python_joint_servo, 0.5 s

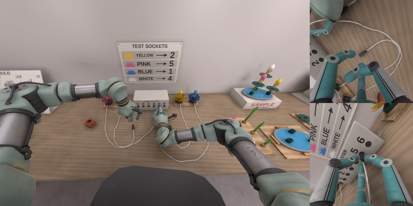R joints 66 12 -113 93 6 -95 -38, 626 21 906, 98 16 -13, -13 -2 -99, 17, tips 0 -16 146, 14 8 146, -14 8 146. L joints 90 43 -96 109 -118 87 -132, 486 166 949, 6 -17 -98, -99 -13 -4, 36, tips 0 -29 102, 22 -12 147, -21 -12 147. Torso joints 397. Base. Head 5 42. Camera 110 9 1439, 74 6 -67, 9 -100 0
right.servo_j([1.158, 0.211, -1.964, 1.616, 0.097, -1.665, -0.660])
right.gripper.move(0.017)
right.move_thumb(0.000, -0.016, 0.146)
right.move_index(0.014, 0.008, 0.146)
right.move_middle(-0.014, 0.008, 0.146)
left.servo_j([1.562, 0.757, -1.683, 1.909, -2.053, 1.519, -2.308])
left.gripper.move(0.036)
left.move_thumb(0.000, -0.029, 0.102)
left.move_index(0.022, -0.012, 0.147)
left.move_middle(-0.021, -0.012, 0.147)
torso.move(0.397)
base.move(0.000, 0.000, 0.000)
head.move(0.086, 0.734)

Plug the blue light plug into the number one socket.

right.servo_j([1.157, 0.356, -1.888, 2.010, 0.210, -1.940, -0.714])
right.move_thumb(0.000, -0.016, 0.147)
right.move_index(0.014, 0.008, 0.147)
right.move_middle(-0.014, 0.009, 0.146)
left.servo_j([1.589, 0.561, -1.716, 1.839, -2.101, 1.599, -2.193])
left.move_thumb(0.000, -0.028, 0.102)
torso.move(0.396)
